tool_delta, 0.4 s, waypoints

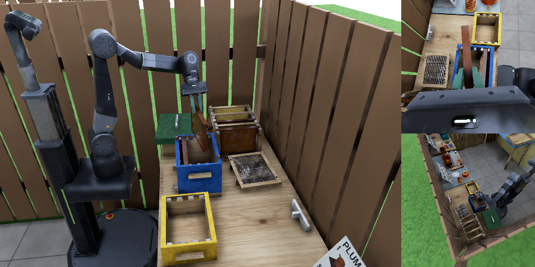R -30 574 1144, 16 82 -54, -96 0 -28, 19. Base. Camera 948, -1 52 85, 100 3 0

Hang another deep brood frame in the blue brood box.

R517536528488501516481 B500500500
